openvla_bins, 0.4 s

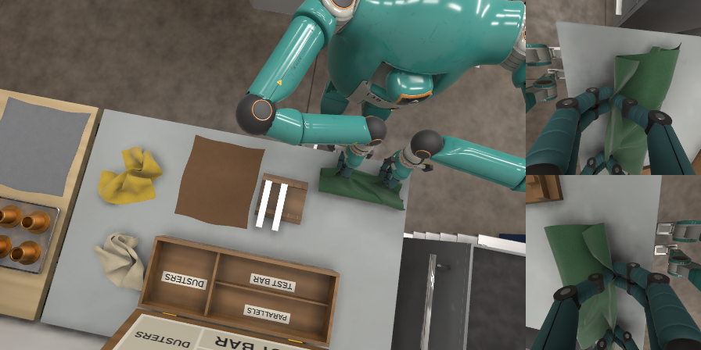R 261 -24 949, -5 37 93, 20 -91 37, 0, tips 0 -9 143, 12 7 145, -12 7 145. L 394 11 943, -5 38 92, -20 90 -38, 0, tips 0 8 144, 12 -8 145, -12 -9 145. Base. Camera 1804, 0 -17 -99

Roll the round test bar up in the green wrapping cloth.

129 120 129 144 131 128 78 128 121 129 128 134 128 128 135 128 130 121 129 145 131 127 79 128 135 129 128 122 128 128 122 128 128 128 128
